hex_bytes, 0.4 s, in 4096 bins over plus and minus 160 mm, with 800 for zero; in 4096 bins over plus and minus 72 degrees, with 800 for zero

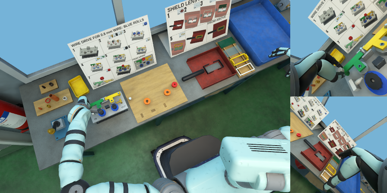R 544 619 333, 0 100 0, -42 0 91, 81, tips 13 -10 103, 18 89 104, 3 89 105. L -293 863 229, 0 100 0, 42 0 -91, 3, tips 10 -28 104, 15 -49 105, 6 -38 53. Base. Camera 966, 0 95 31, 100 0 0

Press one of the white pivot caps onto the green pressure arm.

8078007FE8008008000008008008008008008008008008007FA7F37D6800800800FFF80080080080E8237F5800800800800800800
